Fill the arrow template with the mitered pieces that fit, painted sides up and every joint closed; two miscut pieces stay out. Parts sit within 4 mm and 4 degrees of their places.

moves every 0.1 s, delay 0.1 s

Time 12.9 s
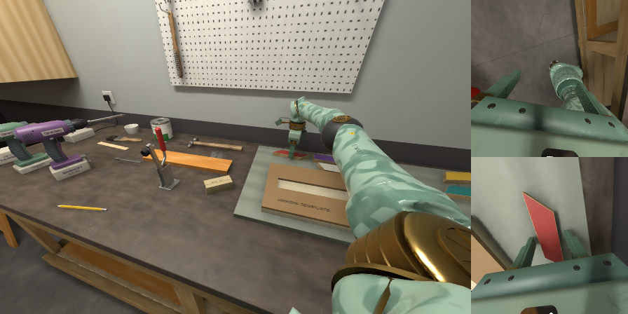C532 R568596414500600500540499592058e567539341 L394553224500600499574500568110e392513153 E457531

R500502500
hold
hold
R501500499500500500460
R500500499500500500460
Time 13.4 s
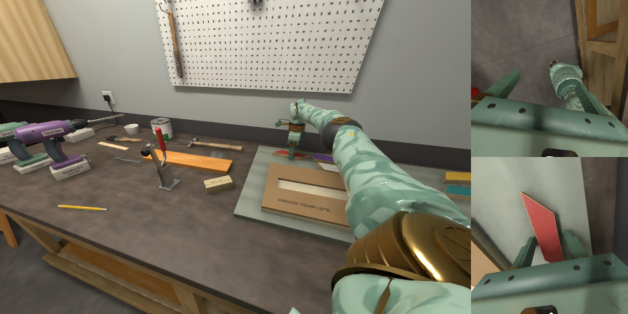C532 R568597414500600501540499592058e567540341 L394553224500600499574500568110e392513153 E457531

R500499500500500500460
R500499500500500500490
R500499500500500500490
R501492499500500500490
R500481499
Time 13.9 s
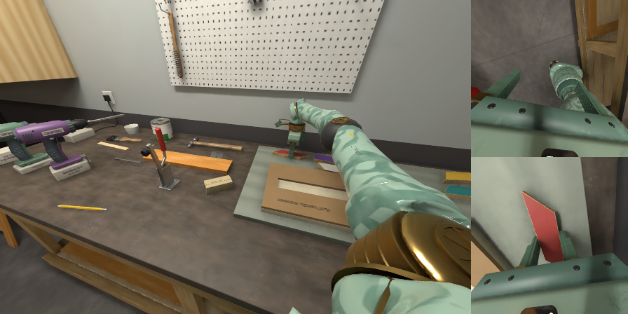C532 R568597414500600501540499592038e567540341 L394553224500600499574500568110e392513153 E457531

R499470495
R498463488
R498466478
R497475468
R496486469500500500500
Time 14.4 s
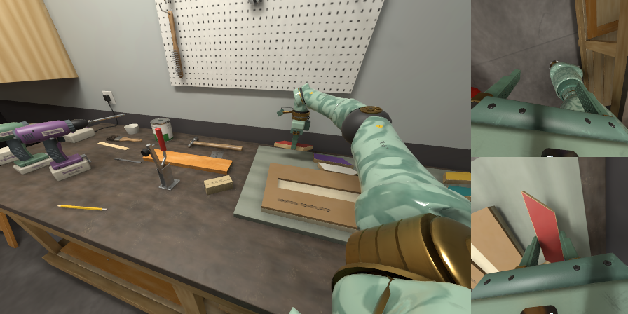C532 R567580406500600501540499592038e581532334 L394553224500600499574500568110e391513153 E457531

R496493476
R498497487
hold
hold
hold
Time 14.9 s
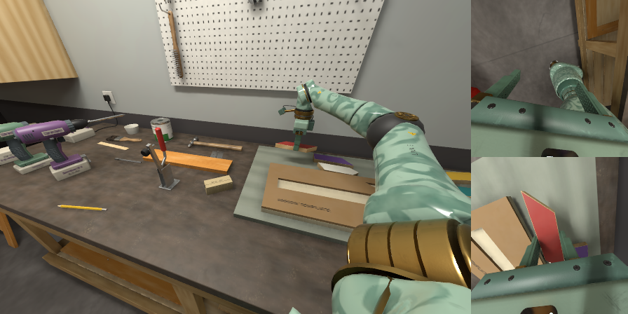C532 R566578399500600501540499592038e588534331 L394553224500600499574500568110e392513153 E457531

R500499499 B499500500
B496498500
B490494500
B484490500
B478487500
B473485501
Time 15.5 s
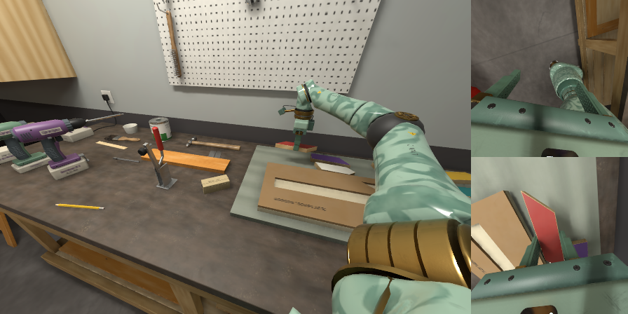C532 R566578399501600501540499592038e590534330 L394553224500600499574500568110e393513153 E457531

B468482501
B463479500
B459476500
B456474500
B453473501
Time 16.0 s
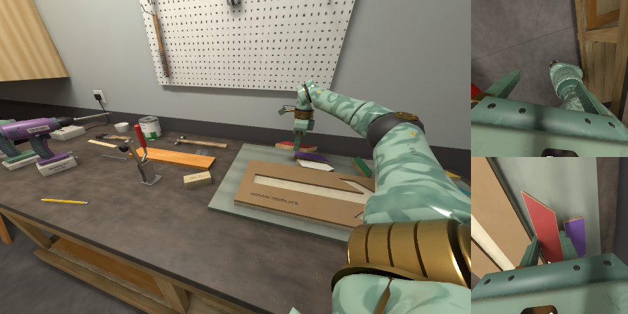C532 R566578399501600501540499592038e588534331 L394553224500600499574500568110e392513153 E457531

B451472501
B450472501
B449471500
B449471500
B450472501
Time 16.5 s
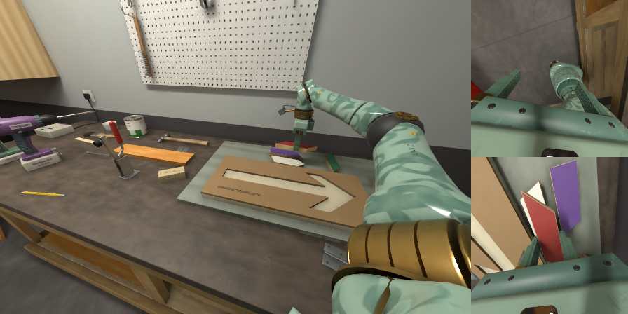C532 R566578399500600501540499592038e588534331 L394553224500600499574500568110e392513153 E457531

B453473501
B455474500
B458476500
B462478500
B466480500
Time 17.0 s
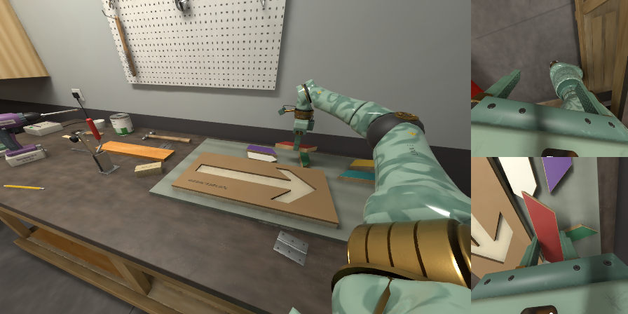C532 R566578399500600501540499592038e590534330 L394553224500600499574500568110e393513153 E457531

B471483501
B476486501
B482490500
B488493500
B494497500
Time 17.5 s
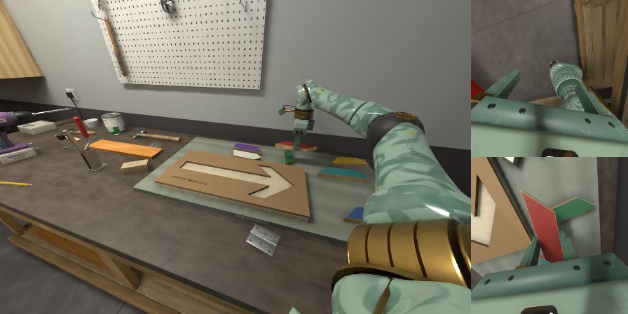C532 R566578399500600501540499592038e588534331 L394553224500600499574500568110e391513153 E457531

hold
hold
hold
hold
hold
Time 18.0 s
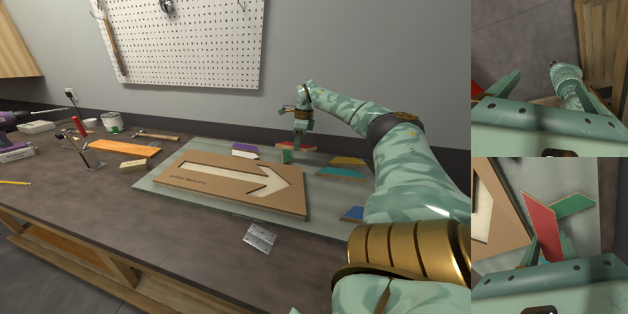C532 R566578399500600501540499592038e588534331 L394553224500600499574500568110e391513153 E457531

hold
R493500493500504500500
R486500486500509500500
R479500480500514500500
R474501475500518500500
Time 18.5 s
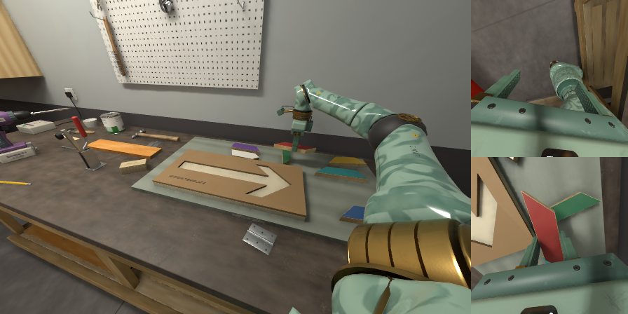C532 R562578396501600501548499588038e590536329 L394553224500600499574500568110e391513153 E457531

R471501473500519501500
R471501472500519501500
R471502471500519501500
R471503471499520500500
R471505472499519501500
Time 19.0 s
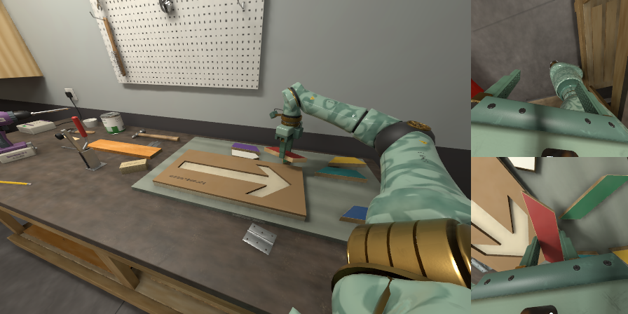C532 R548579383501600501572498569038e593538328 L394553224500600499574500568110e392513153 E457531

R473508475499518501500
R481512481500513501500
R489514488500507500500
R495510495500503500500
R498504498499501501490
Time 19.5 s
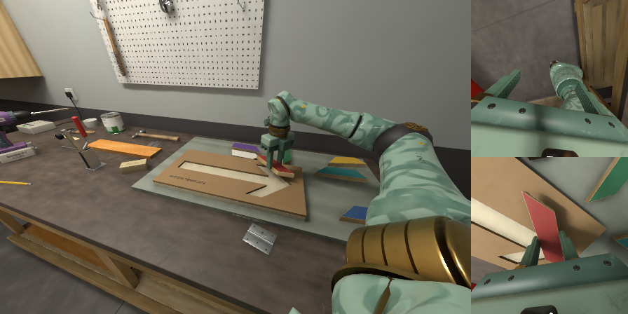C532 R536585372501600501588498547028e593539328 L394553224500600499574500568110e392513153 E457531

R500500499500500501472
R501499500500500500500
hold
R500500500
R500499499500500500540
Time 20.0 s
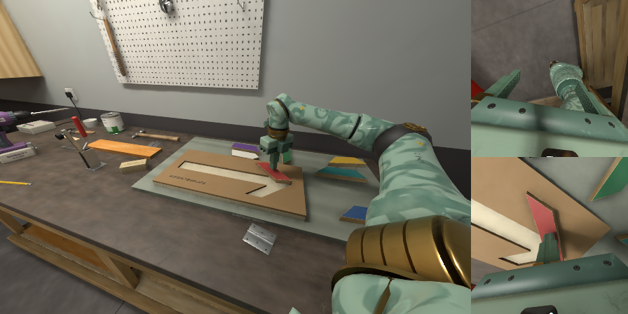C532 R536585372501600500589499546000e593539328 L394553224500600499574500568110e392513153 E457531

R501497496500500500540
R501495492500500500540
R501494489500499500512
R501494489
R501496493
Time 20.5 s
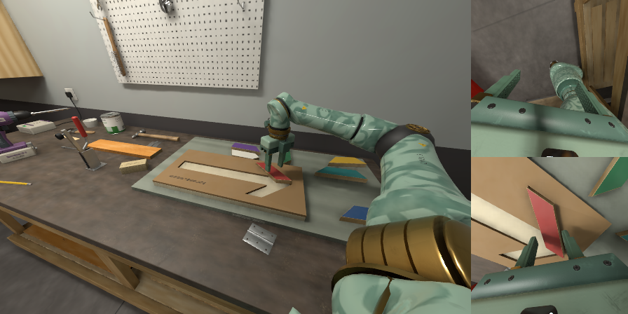C532 R536584369501600500588499547049e594540327 L394553224500600499574500568110e392513153 E457531

hold
hold
R502502500503501495500
R503505499506501490500
R502508500508500488500
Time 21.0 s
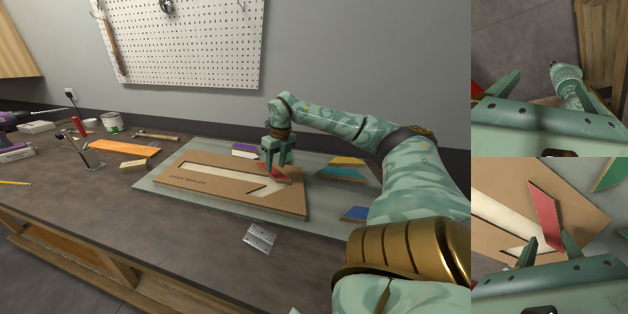C532 R537583368503600502588496546049e594540327 L394553224500600499574500568110e391513153 E457531

R502510501507500488500
R503511501504500492500
R503512500
R502509500
R502506500
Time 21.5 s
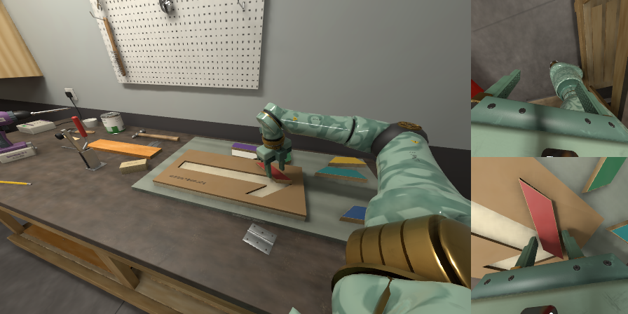C532 R538589368520597511586478545049e592539329 L394553224500600499574500568110e392513153 E457531

R501503501
hold
hold
R500499499500500500460
R500499499500500500460
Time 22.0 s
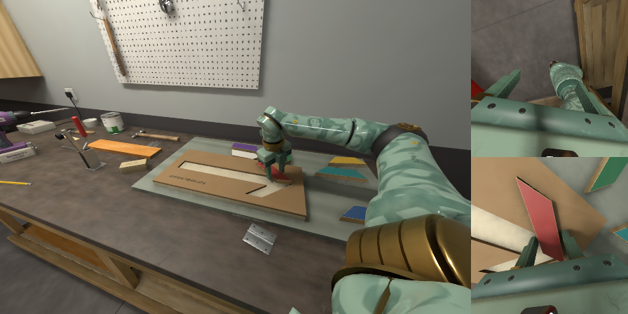C532 R538591368519598511586478545049e592540329 L394553224500600499574500568110e392513153 E457531

R500499500500500500460
hold
hold
R500496499
R499492499500500501500
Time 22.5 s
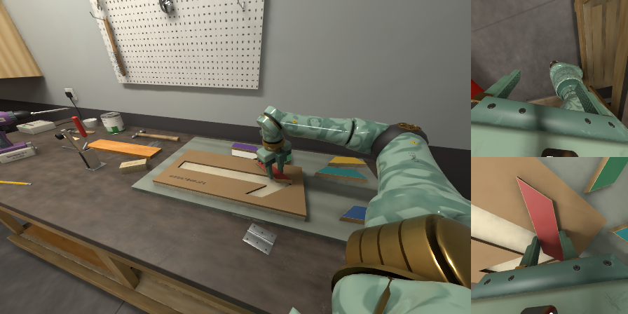C532 R538591368520598510586478545038e592539329 L394553224500600499574500568110e392513153 E457531

R499490499498500505500
R500489500494500510500
R500491501493500512500
R500492502493501512500
R500495501496501508500
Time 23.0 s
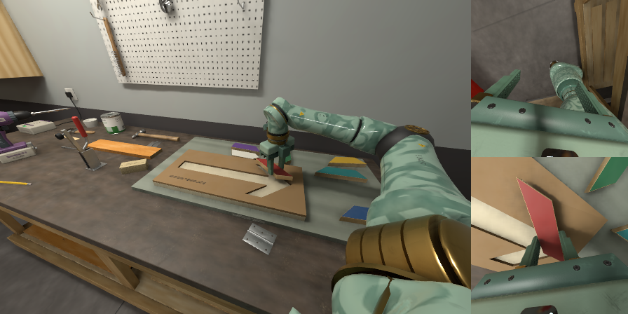C532 R538586368506600503588494546038e595541327 L394553224500600499574500568110e391513153 E457531

hold
hold
R501502499
R501505498
R501508498
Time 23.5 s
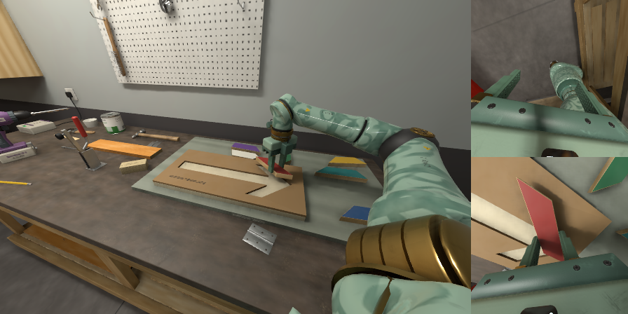C532 R538585369500600501589499546038e595541326 L394553224500600499574500568110e392513153 E457531

R501510499
R500510500
R500509500500500500500
R500506500
R500505500
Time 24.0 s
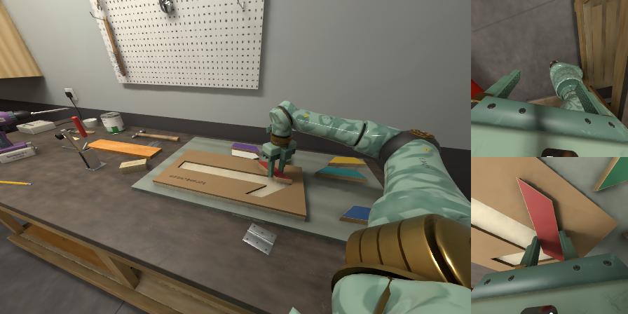C532 R538590368501600501589499546038e596542326 L394553224500600499574500568110e392513153 E457531

hold
hold
hold
R500500500500500500515
hold
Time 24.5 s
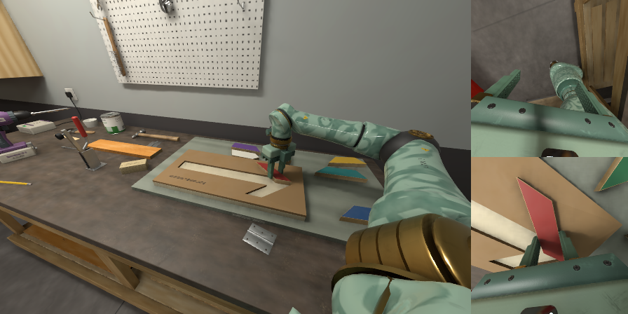C532 R538592368501600501589499546038e596542326 L394553224500600499574500568110e392513153 E457531

hold
hold
R501493499
R501482499
R504476507500504500500
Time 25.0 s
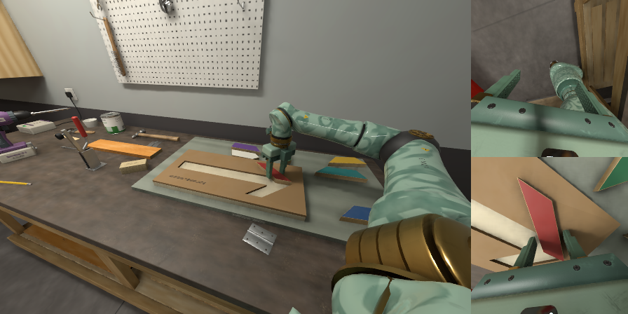C532 R538590368501600500589499546053e596542326 L394553224500600499574500568110e392513153 E457531

R511477522500510500500
R518484534500515500504
R521493539500518499500
R522498540500519499500
R521499540500519500500e485490509
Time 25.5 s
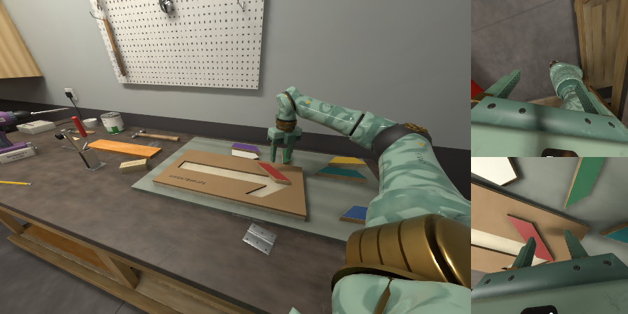C532 R546582383501600500597499524057e593539328 L394553224500600499574500568110e391513153 E457531

R522500540501519500500e482489510
R522500540501519499500e478490512
R522502540501518499500e473493515
R520502539501518499500e467493516
R517505532501515499500
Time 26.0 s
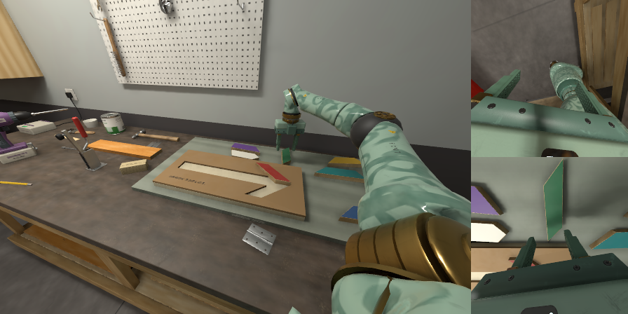C532 R557582403500600499600500490057e581535335 L394554224500600499574500568110e391513153 E457531

R512508522502510499500
R507508512501505499500
R504504505
hold
R501500500501500500500
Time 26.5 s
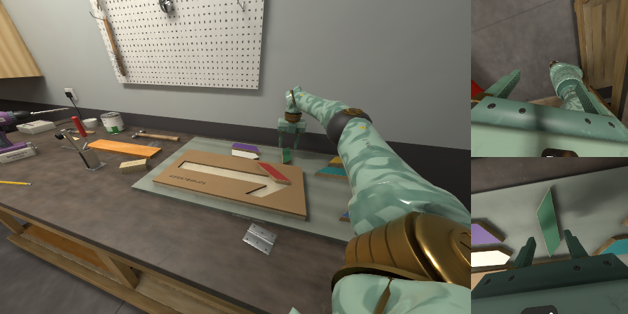C532 R562585411501600499597499477057e569534340 L394553224500600499574500568110e392513153 E457531

hold
hold
R501510499
R502521498
R502525498
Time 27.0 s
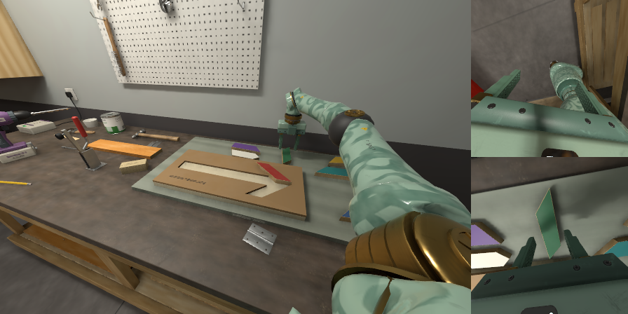C532 R562588411501600500597499477057e570535340 L394553224500600499574500568110e392513153 E457531

R500521499
R500514500
R500507500
hold
hold
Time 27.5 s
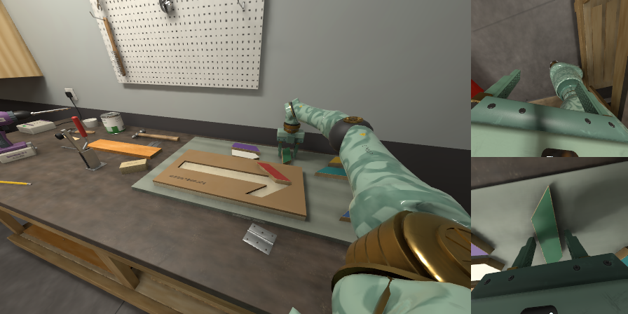C532 R562596411501600500597499477057e571539340 L394553224500600499574500568110e392513153 E457531

R500499499500500500460
R500499499500500500460
R501500500500500500460
R501500500500500500490
R500498500500500500490
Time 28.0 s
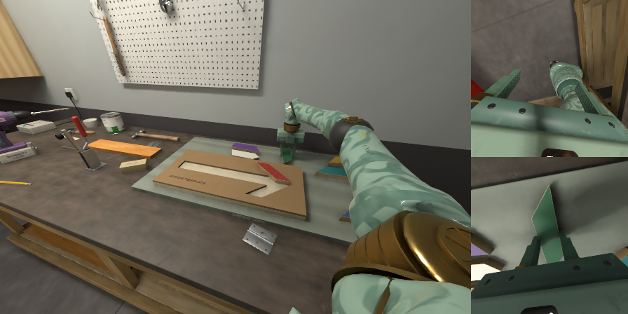C532 R562596411501600500597499477038e572539340 L394553224500600499574500568110e392513153 E457531

R500488500500500500490
R499477498
R496467491500503500500
R492463482500507500500
R485471470500512500500
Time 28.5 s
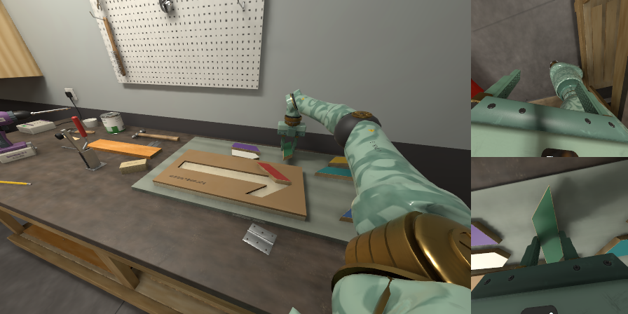C532 R561586409501600500597499474038e573536339 L394553224500600499574500568110e392513153 E457531

R480484460500516500500
R477494455499518500500
R476498454499518501500
R476500454499518501500
R476500454499518501500
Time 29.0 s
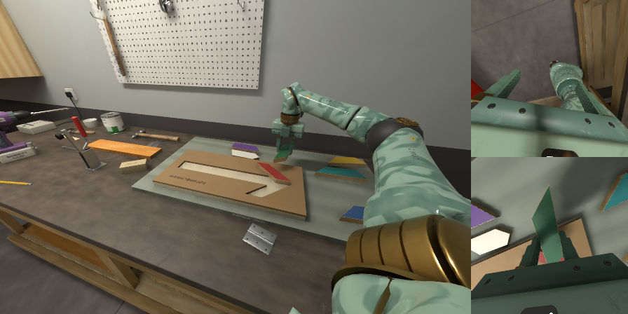C532 R548579386501600501583500445038e591538329 L394553224500600499574500568110e392513153 E457531

R477500454499518500500
R477500454499519500500
R476500454499519501500
R476501454499518501500
R478504456499517500500
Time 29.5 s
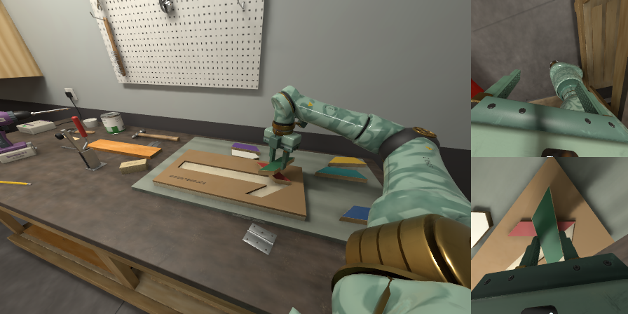C532 R537580365501600501563500422038e595541326 L394553224500600499574500568110e392513153 E457531

R480507460499516500500
R486511472499511501500
R492514484498506501500
R497510493
hold
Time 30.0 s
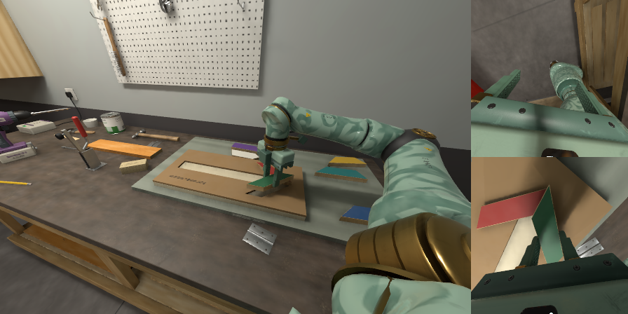C532 R529585350501600499546499411038e596541326 L394553224500600499574500568110e392513153 E457531

hold
hold
hold
R500502500
R499505500
R499508500
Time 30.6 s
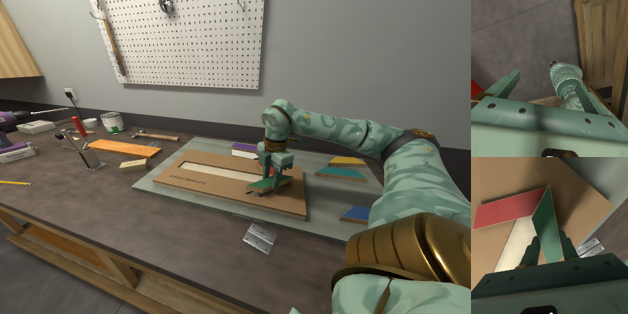C532 R529586350500600499546499411038e596542326 L394553224500600499574500568110e392513153 E457531

R499510500
R500510500
R501509499
R501507499
R500505500
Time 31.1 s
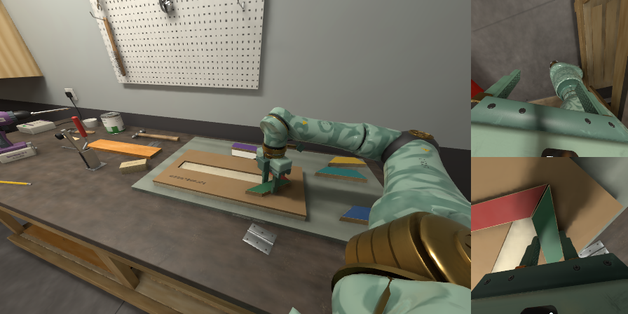C532 R529591350500600499546499411038e596543326 L394553224500600499574500568110e392513153 E457531

hold
hold
R500500500501500500515
hold
hold
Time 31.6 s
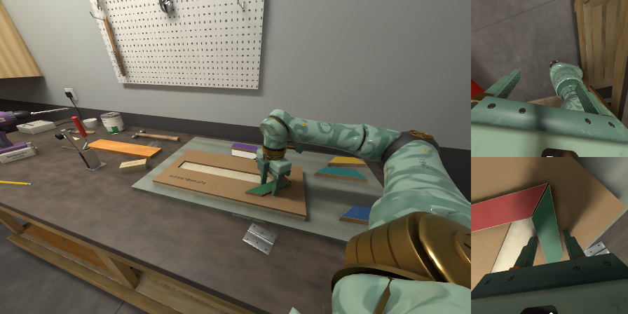C532 R528592350500600499546499411053e596543326 L394553224500600499574500568110e392513153 E457531

hold
R501498500
R501488500
R500478503501501500500
R495476517501507500500
R490480532501513500509
R487489542500517500500
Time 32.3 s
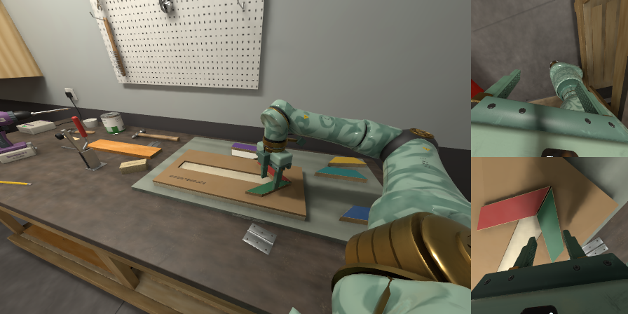C532 R528585353500600500542500409053e594541327 L394553224500600499574500568110e391513153 E457531

R486496545500518500500
R486499546501519500500
R486500546501519500500
R486500547501519500500
R486500547501519500500e463491514
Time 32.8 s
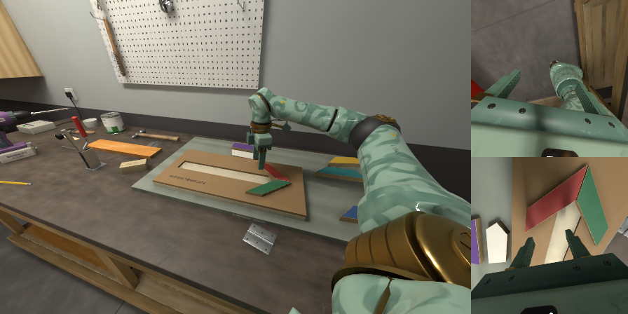C532 R520582379500600499508499400062e576536338 L394553224500600499574500568110e392513153 E457531

R486500547502519500500
R487500546502519500500
R487502544501518500500
R488503541501517500500
R491506531502513499500
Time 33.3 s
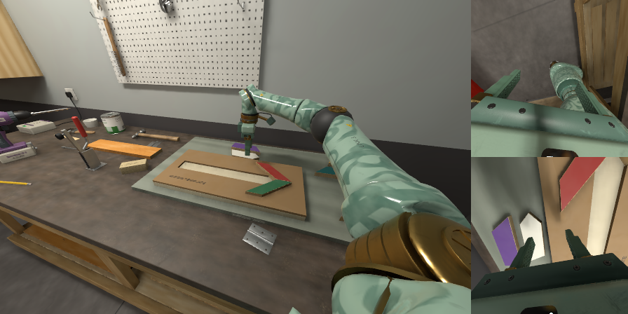C532 R514582401500600499477499403062e556533343 L394553224500600499574500568110e392513153 E457531

R495509520502508499500
R498507511
R499503505501501500500
R500500501
hold
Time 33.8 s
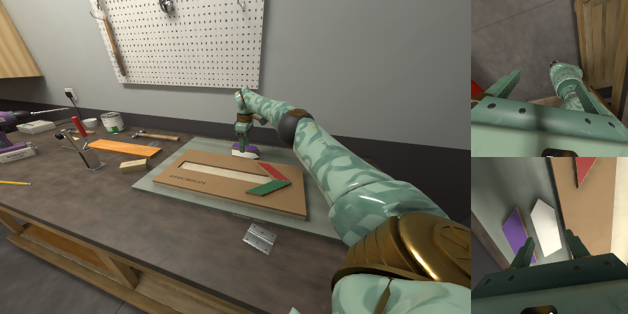C532 R511585410500600500464500407062e538536343 L394553224500600499574500568110e392513153 E457531

hold
R500507504
R500514507501500500500
R500518505
R501516502502500499500
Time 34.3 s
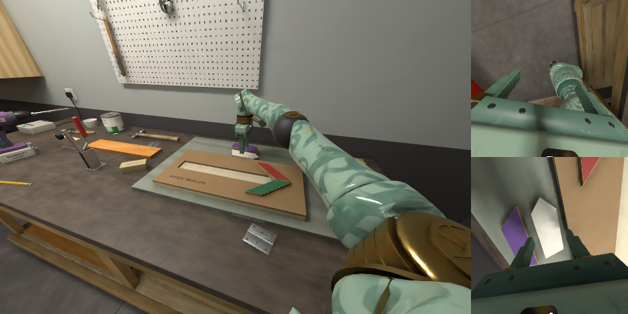C532 R511589412500600501464501407062e534539343 L394553224500600499574500568110e392513153 E457531

R501514501
R500512500
R499509499
R500505500
hold
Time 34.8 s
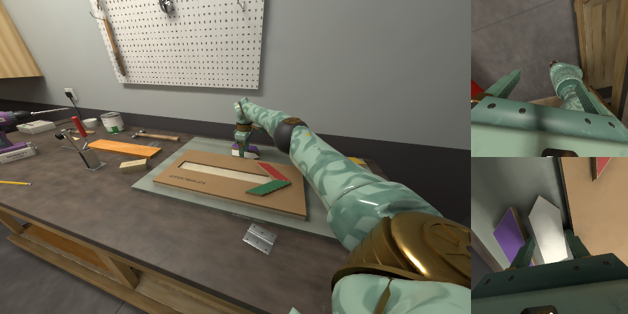C532 R511595412501600502464503407062e537541344 L394553224500600499574500568110e392513153 E457531

hold
hold
R500500499500500500460
R500500499500500500460
R501499500500500500460
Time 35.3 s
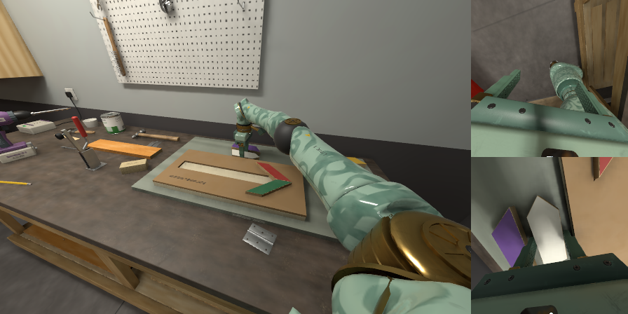C532 R511596413501600502464503407053e537541344 L394553224500600499574500568110e392513153 E457531

R501499500500500500490
R500494499500500500490
R500483499500500500490
R501472495
R502463488499500501500
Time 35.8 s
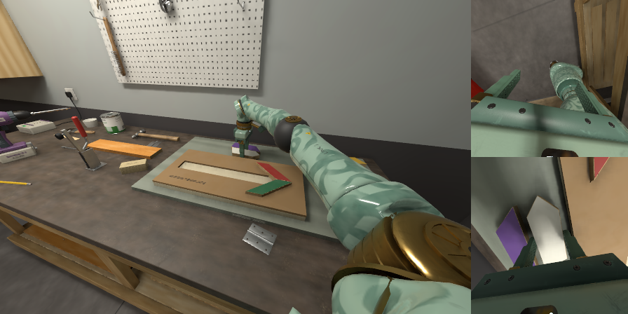C532 R511590412501600502464503407053e538538344 L394553224500600499574500568110e392513153 E457531

R505466477499499501500
R506478466
R507489457498499500500
R508495452498498500500
R508498449
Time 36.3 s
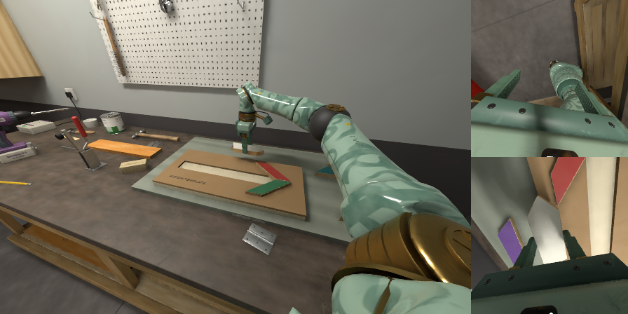C532 R513580397501600502465502406053e558533342 L394553224500600499574500568110e391513153 E457531

R508499448499498501500
R508501450498498501500
R507504452498498500500
R506508459
R504513473499499500500
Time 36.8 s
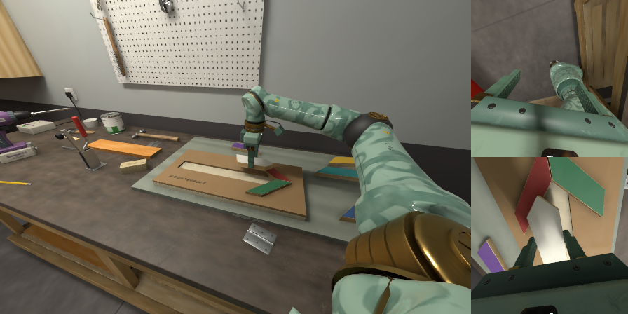C532 R517581369501600501469501405053e580537336 L394553224500600499574500568110e392513153 E457531

R502514486
R501508495
hold
hold
hold
hold
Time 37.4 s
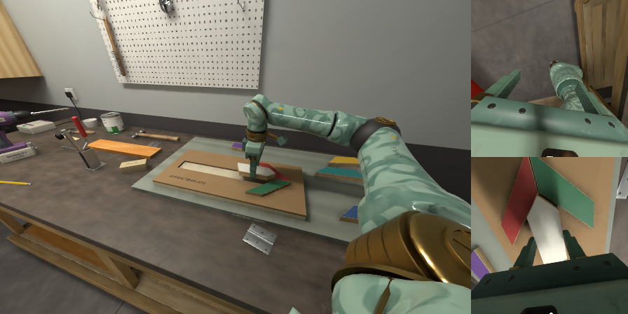C532 R518585366500600500469500405053e582538335 L394553224500600499574500568110e392513153 E457531

R500502500
R500504500
R500508499
R500510499
R500510499
R501508500
